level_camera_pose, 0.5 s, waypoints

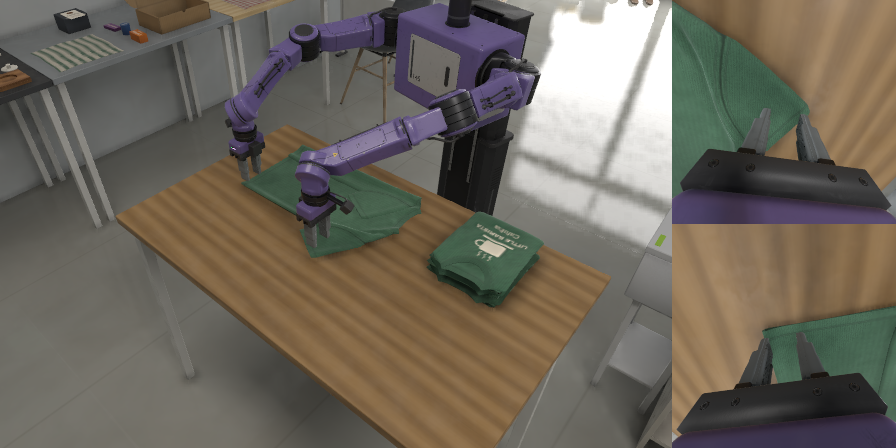R -269 899 1298, 0 100 0, 65 0 76, 36. L -61 900 1005, 0 100 0, -66 0 -75, 38. Base. Camera 941, -1 65 76, 100 2 0
R433725574500600500565500576036 L485725501500600500434500425038 B500500500

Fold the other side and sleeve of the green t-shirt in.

R432731573 L485731501
